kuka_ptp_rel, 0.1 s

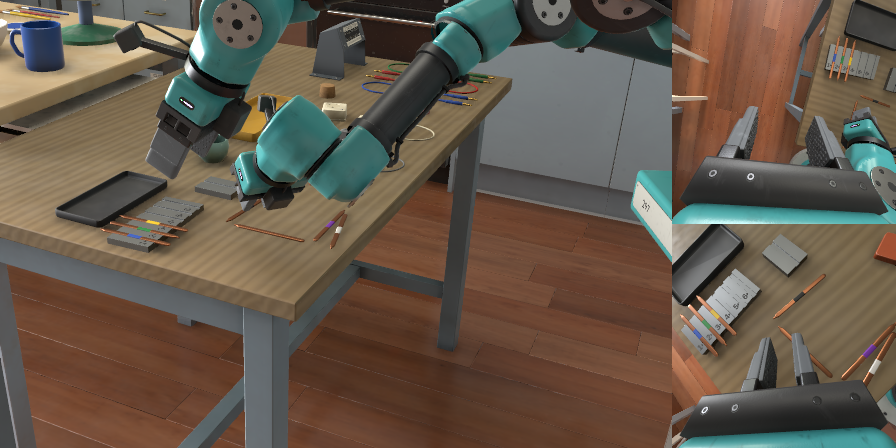R joints -26 76 60 -68 72 -56, 813 28 870, 35 -60 -72, -88 -48 -2, 22. L joints -5 54 53 -13 49 166, 877 250 1024, 43 -17 -89, -35 -94 1, 60. Camera 710 1124 1370, -1 -90 -44, -100 0 4

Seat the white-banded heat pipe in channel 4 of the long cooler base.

R: PTP_REL {A1 -0.78, A2 -0.36, A3 1.23, A4 3.66, A5 3.34, A6 5.39}
